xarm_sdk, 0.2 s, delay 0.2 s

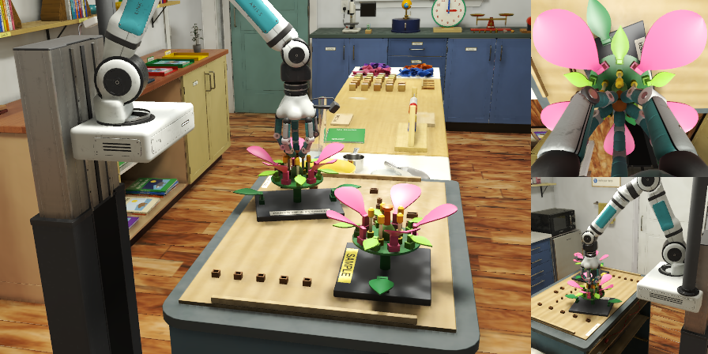R 476 120 167, 0 0 -100, -83 -56 0, 20, tips 0 -18 146, 17 -6 147, 10 15 146, -11 15 146, -17 -7 146. Base. Camera 770 -1396 634, -23 92 -33, 97 23 -3
arm.set_servo_cartesian([475.9, 119.6, 167.2, -179.8, 0.2, -55.6])
arm.set_gripper_position(109)
arm.move_thumb(0.0, -17.7, 146.2)
arm.move_index(16.6, -6.1, 146.5)
arm.move_middle(9.8, 15.2, 145.8)
arm.move_ring(-10.9, 14.9, 146.4)
arm.move_little(-17.0, -6.5, 145.7)
base.move(0.0, 0.0, 0.0)

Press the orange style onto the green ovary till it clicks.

arm.set_servo_cartesian([475.1, 119.4, 215.1, -179.8, 0.2, -55.6])
arm.set_gripper_position(184)
arm.move_thumb(0.0, -24.7, 146.2)
arm.move_index(23.2, -7.8, 146.7)
arm.move_middle(14.6, 19.6, 147.1)
arm.move_ring(-14.9, 20.9, 146.4)
arm.move_little(-23.4, -7.2, 147.0)
base.move(-0.1, -0.2, 0.0)
